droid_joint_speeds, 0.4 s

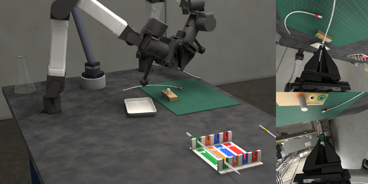R joints 42 8 120 -8 57 -14, 348 65 109, 19 89 -42, -97 23 5, 11. L joints 23 14 95 66 54 -78, 357 106 101, -15 -57 -81, 97 -23 -2, 8. Camera 1194 -1382 581, -54 78 -32, 82 57 -2

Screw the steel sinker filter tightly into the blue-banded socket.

[-0.17, 0.16, -0.08, -0.02, -0.13, 1.81, 0.89, 0.00, 0.00, 0.00, 0.00, -0.01, 0.00, 1.00]
